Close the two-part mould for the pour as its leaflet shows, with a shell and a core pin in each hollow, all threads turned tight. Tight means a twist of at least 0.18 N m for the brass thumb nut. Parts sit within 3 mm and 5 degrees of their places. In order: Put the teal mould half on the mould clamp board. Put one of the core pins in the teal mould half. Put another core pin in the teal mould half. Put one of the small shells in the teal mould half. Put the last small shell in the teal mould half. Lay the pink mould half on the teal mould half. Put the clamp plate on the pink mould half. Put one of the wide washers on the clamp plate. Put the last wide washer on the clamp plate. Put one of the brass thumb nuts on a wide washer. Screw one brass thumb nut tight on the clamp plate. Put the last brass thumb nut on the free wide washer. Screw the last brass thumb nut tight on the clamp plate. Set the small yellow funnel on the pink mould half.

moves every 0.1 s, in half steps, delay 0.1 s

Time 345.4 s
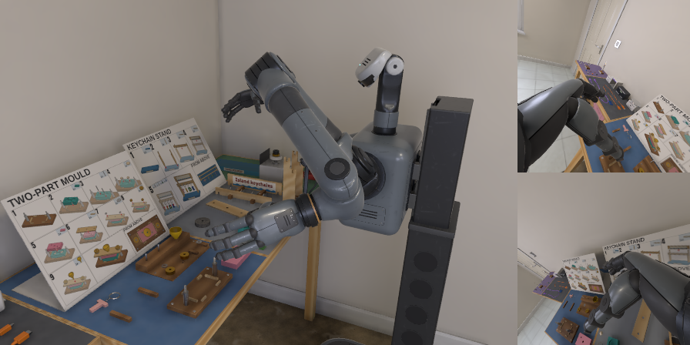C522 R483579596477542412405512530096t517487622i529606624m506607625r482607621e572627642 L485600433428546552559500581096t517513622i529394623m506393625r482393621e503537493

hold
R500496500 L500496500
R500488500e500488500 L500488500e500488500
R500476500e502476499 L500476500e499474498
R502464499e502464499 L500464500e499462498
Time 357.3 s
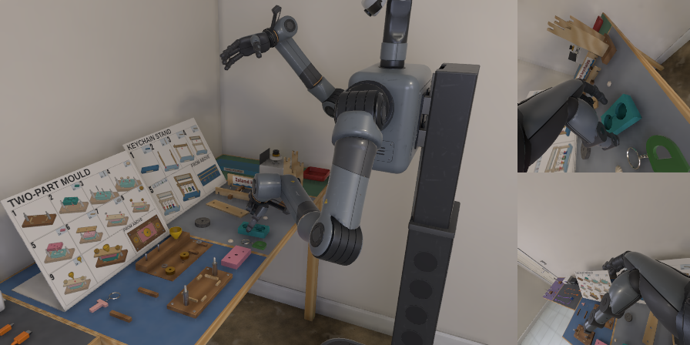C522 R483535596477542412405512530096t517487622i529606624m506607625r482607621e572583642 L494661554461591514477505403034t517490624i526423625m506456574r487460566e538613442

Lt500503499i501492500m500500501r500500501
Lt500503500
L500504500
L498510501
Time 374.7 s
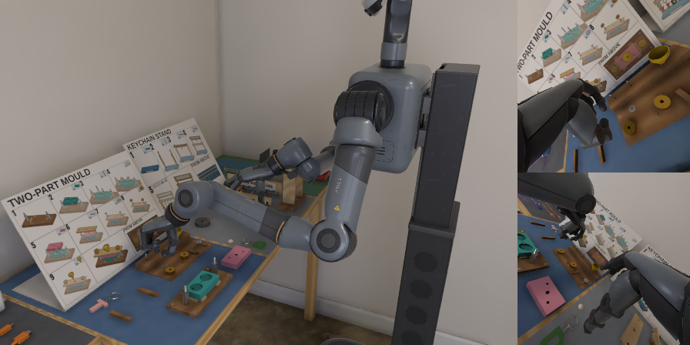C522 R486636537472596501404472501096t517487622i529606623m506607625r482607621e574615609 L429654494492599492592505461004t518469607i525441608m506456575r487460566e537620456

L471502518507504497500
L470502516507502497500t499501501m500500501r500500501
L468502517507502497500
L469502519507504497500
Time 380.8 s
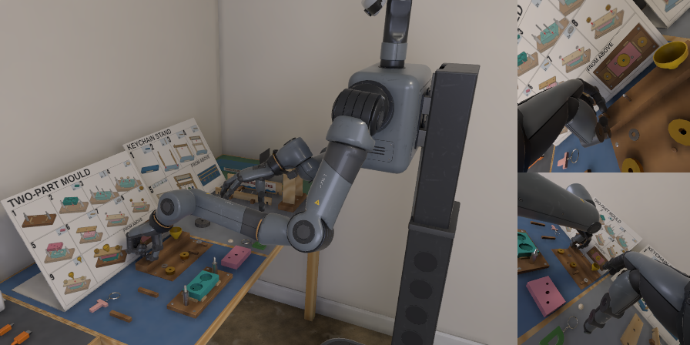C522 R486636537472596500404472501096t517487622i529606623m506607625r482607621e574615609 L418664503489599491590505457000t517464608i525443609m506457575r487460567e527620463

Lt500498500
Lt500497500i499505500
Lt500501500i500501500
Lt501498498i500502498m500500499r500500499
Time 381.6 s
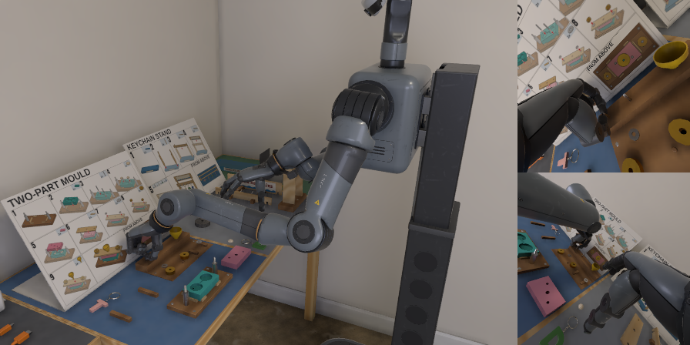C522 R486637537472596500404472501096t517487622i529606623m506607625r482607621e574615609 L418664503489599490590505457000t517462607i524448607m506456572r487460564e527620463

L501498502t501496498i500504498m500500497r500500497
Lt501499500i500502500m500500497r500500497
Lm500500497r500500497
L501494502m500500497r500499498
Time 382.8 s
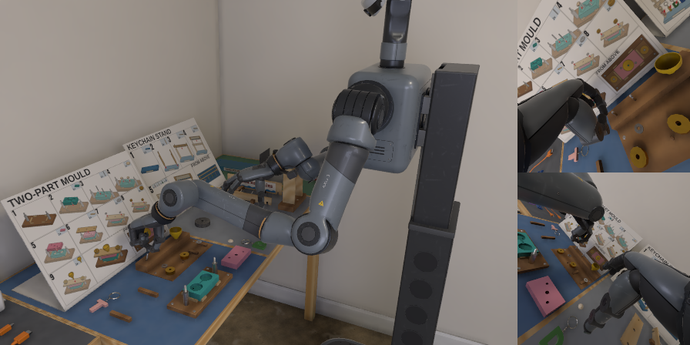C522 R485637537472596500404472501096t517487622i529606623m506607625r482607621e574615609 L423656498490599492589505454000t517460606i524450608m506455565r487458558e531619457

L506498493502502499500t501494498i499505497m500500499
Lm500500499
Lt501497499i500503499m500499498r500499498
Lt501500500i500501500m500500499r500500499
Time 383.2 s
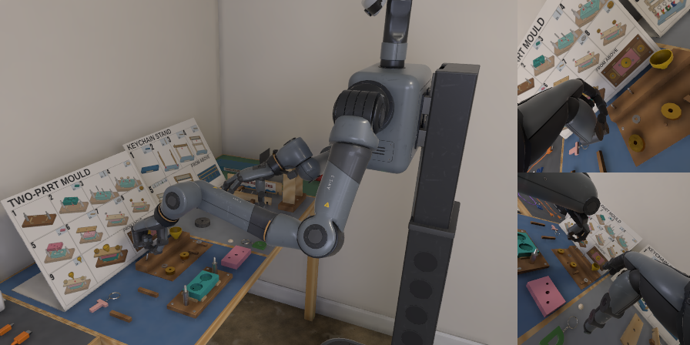C522 R485637537472596500404472501096t517487622i529606623m506607625r482607621e574615609 L424656497490599493588505453000t517459606i524450608m506455564r486457557e532619456

Lm500501502r500501502
L497500503501498504500t501500500i500500499m500501503
L484500519503496512500t500502500i500497500m500501505r500502504
L475502529503494518500t500506500i501492500m500501507r500502506
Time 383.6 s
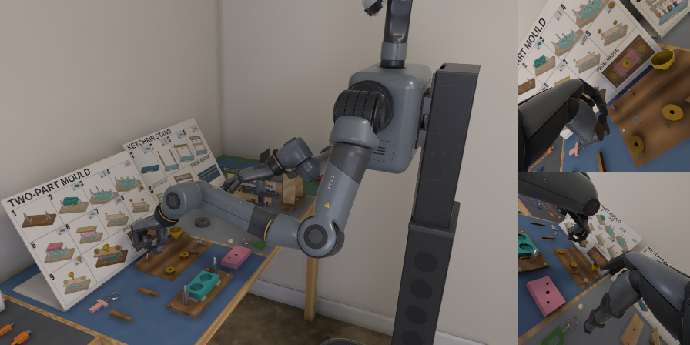C522 R486636537472596501404472501096t517487622i529606623m506607625r482607621e574615609 L422656499486599494589509455000t517461607i524448608m506456566r487458559e532620458

L478506526504496516500t500508501i501490501m500501508r500502507
L487512516502498510500m500500506r500500506
L495516504t500503500r500500503
L501514502i500499500
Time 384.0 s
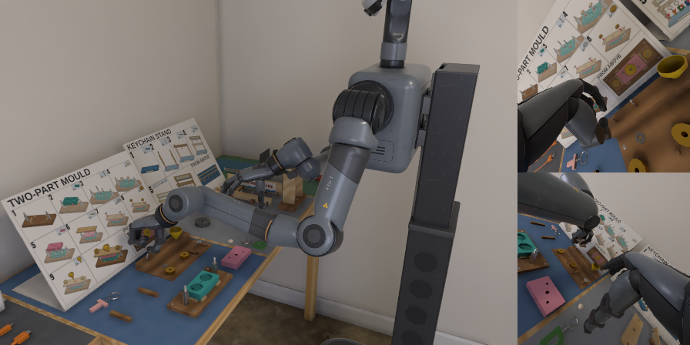C522 R486636537472596500404472501096t517487622i529606623m506607625r482607621e574615609 L419658503479598495589517457004t517468608i525439609m506457574r487460566e533621462

hold
L500502500i500501500
hold
hold
L500500500
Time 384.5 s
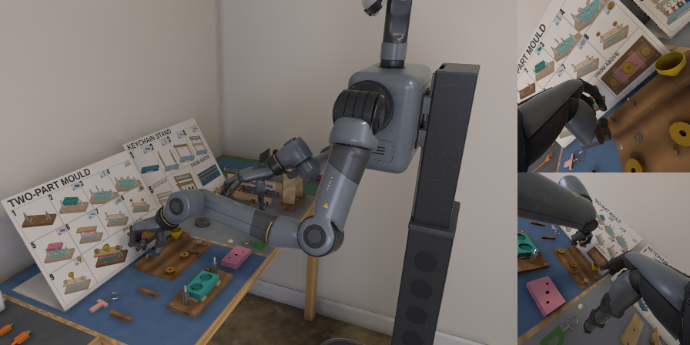C522 R486636537472596500404472501096t517487622i529606623m506607625r482607621e574615609 L419659503479598495589517457004t517468607i525440609m506456574r487460566e533621462

L500504500
L500510500
L500512500
L500512500
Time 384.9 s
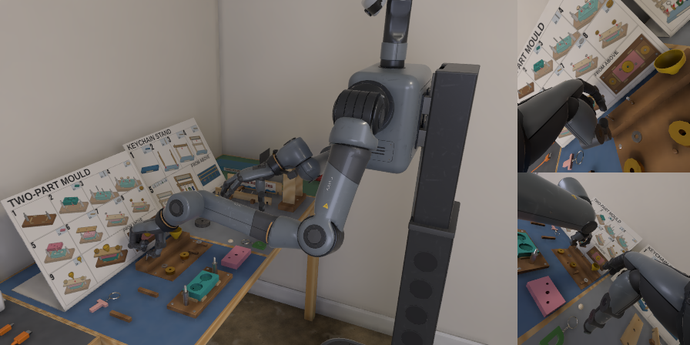C522 R486636537472596500404472501096t517487622i529606623m506607625r482607621e574615609 L419660503479598495589517457004t517468607i525440609m506456574r487460566e533621462

L500510500
L501510502502498499500
L501510502
L500506500500500500500
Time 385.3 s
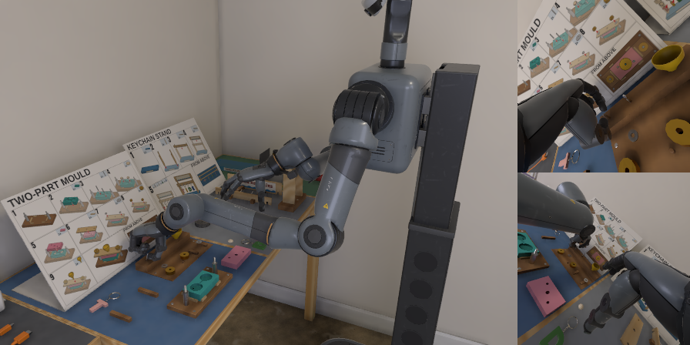C522 R486636537472596500404472501096t517487622i529606623m506607625r482607621e574615609 L419663503479598496589517458004t517468607i525440609m506456574r487460566e533622463

hold
hold
Lt501498501i500503500
L500500500t500495501i499505500
Lt500495500i499505500
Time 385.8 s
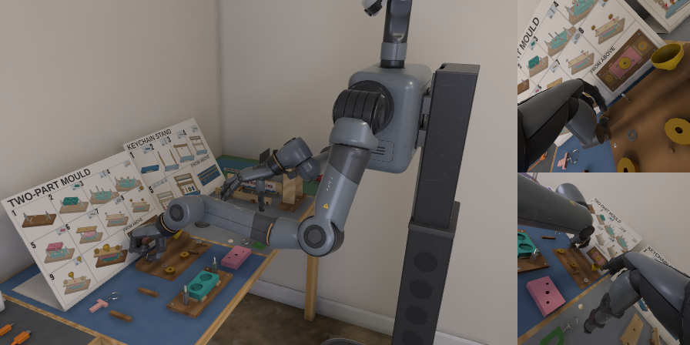C522 R486636537472596500404472501096t517487622i529606623m506607625r482607621e574615609 L419663503479598495589517458001t517467608i525442609m506456574r487460566e533622463

Lt500496500i500505500
Lt500497500i499505500
Lt500497500i500503500
Lt501499498i500502498
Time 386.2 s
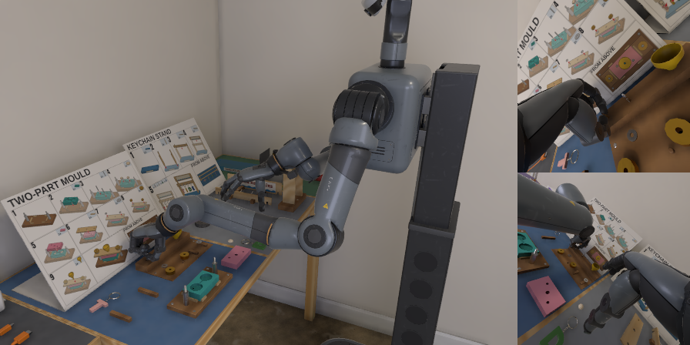C522 R486636537472596500404472501096t517487622i529606623m506607625r482607621e574615609 L419663503479598495589517458000t517463608i524446610m506456574r487460566e533622463

Lt501497497i500504496m500500498r500500498
Lt502494496i500507495m500500497r500500497
hold
Lt501493497m500500497r500500497
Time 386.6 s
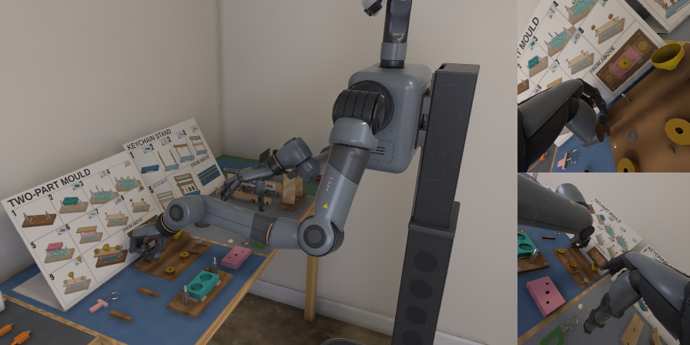C522 R485637537472596500404472501096t517487622i529606623m506607625r482607621e574615609 L419663503479598495589517458000t517463607i524447608m506456572r487460564e533622463

Lm500500497r500500497
Lm500500497
Lm500500497r500500497
Lt502495498i500506497m500500497
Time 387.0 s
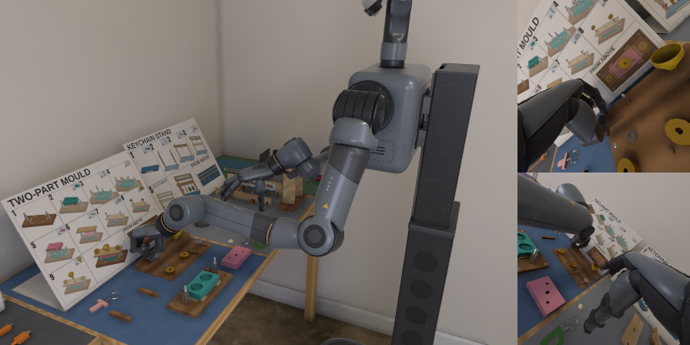C522 R486637537472596500404472501096t517487622i529606623m506607625r482607621e574615609 L419663503479598495589517458000t517462607i524447609m506456568r487460561e533622463

Lt502498500i500503499m500500497r500499497
L500492500t501498499
L500484500m500499499r500499499
L500482500r500499500
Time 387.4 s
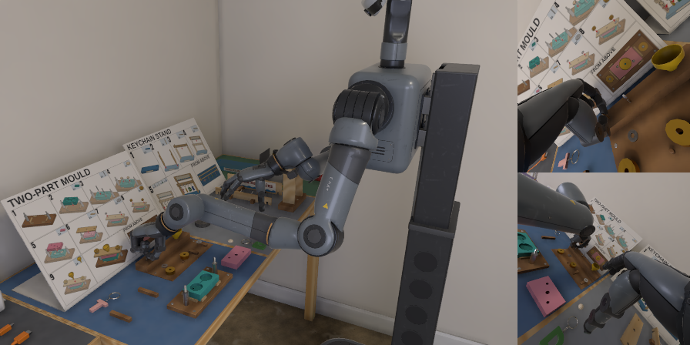C522 R486636537472596500404472501096t517487622i529606623m506607625r482607621e574615609 L419662503479598495589517458000t517463607i524447609m506456565r487459558e533622463

L502480499
L507474495
L516470485501500497500
L541478462501500493500
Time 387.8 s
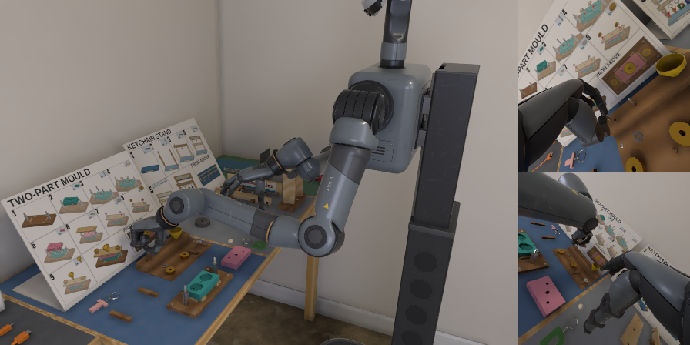C522 R485637537472596500404472501096t517487622i529606623m506607625r482607621e574615609 L420656502480598496589517458000t517463607i524447609m506455565r487458558e534621461

L566490439504500490500
L580494427506500489500i500503498
L585496422506500487500t502496499i500504498
L585498422506498487500t502495498i500505497m500500499r500500499
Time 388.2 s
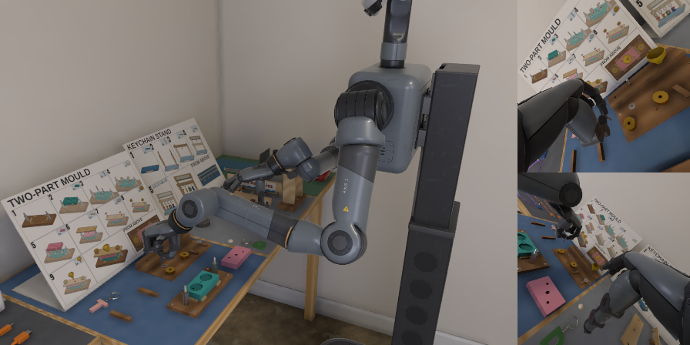C522 R486636537472596500404472501096t517487622i529606623m506607625r482607621e574615609 L437655487488599499590511458000t517463607i524447609m506455565r487458558e548619448

L580498427506498487500r500499499
L570498437506500489500t501494497i499506496m500500498
L553500450505500491500t502493497
L534506467
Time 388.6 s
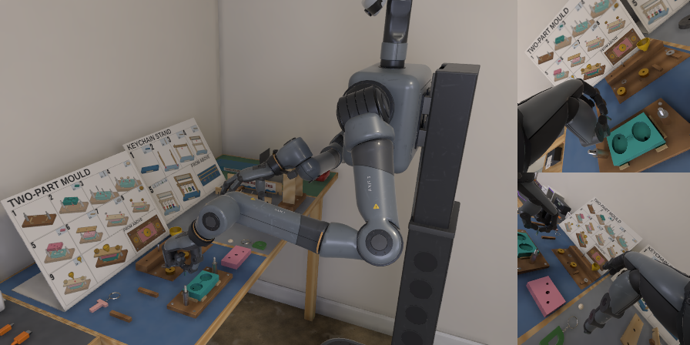C522 R486636537472596500404472501096t517487622i529606623m506607625r482607621e574615609 L452654473495600503591506459000t517463607i524447609m506455564r486457557e563613440

L519512482500500496500i500507496
L508514493
L502512499
L501508502
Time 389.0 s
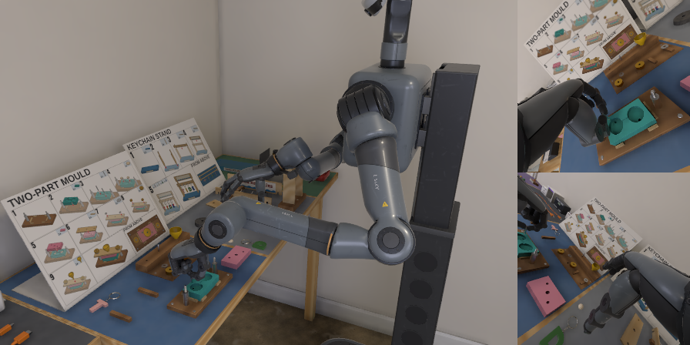C522 R485637537472596500404472501096t517487622i529606623m506607625r482607621e574615609 L455657471497600504591504459000t517463607i524447609m506455563r486457557e565612439

hold
hold
L500500500
L500504500
L500508500
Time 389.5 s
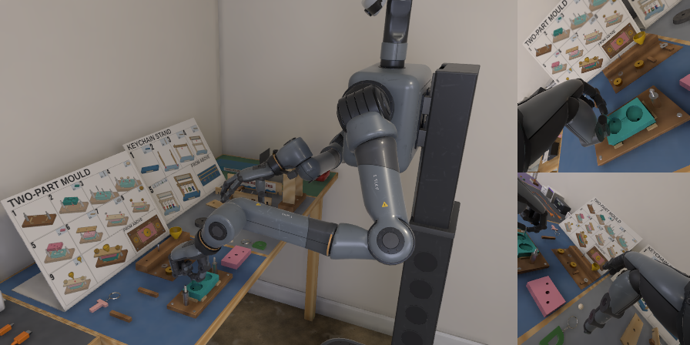C522 R486636537472596500404472501096t517487622i529606623m506607625r482607621e574615609 L455658471497600503591504459000t517463607i524447609m506455563r486457557e565612439

L500510500
L500512500
L500512500499500503500
L500508500
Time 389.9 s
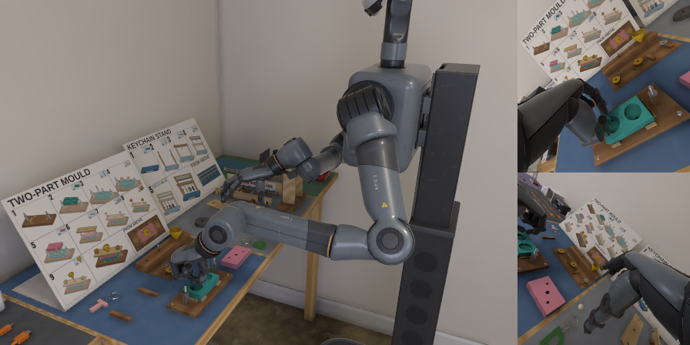C522 R486636537472596500404472501096t517487622i529606623m506607625r482607621e574615609 L455660471496600503591505459000t517463607i524447609m506455563r486457557e565613440

L500504500500500500500
L501504502
hold
L500504500
